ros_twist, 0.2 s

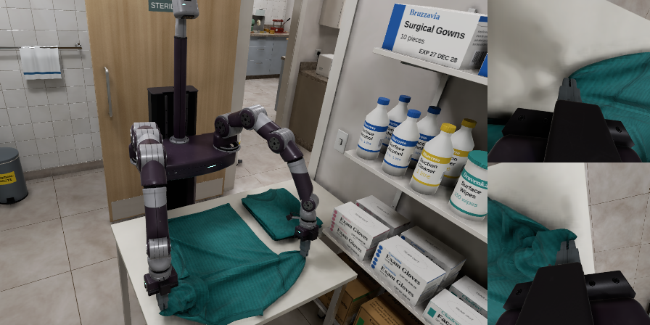R 571 -290 859, 13 0 -99, 0 -100 0, 3. L 567 315 840, 23 -8 -97, 9 -99 11, 1. Base. Camera 1285 -513 1815, -73 48 -48, 50 86 10

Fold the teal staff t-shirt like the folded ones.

right_twist: {linear: {x: -0.001, y: -0.024, z: 0.004}, angular: {x: 0.00, y: 0.00, z: 0.00}}
right_gripper: {position: 0.000}
left_twist: {linear: {x: 0.000, y: 0.000, z: 0.000}, angular: {x: 0.00, y: 0.00, z: 0.00}}
left_gripper: {position: 0.000}
cmd_vel: {linear: {x: 0.000, y: 0.000}, angular: {z: 0.00}}
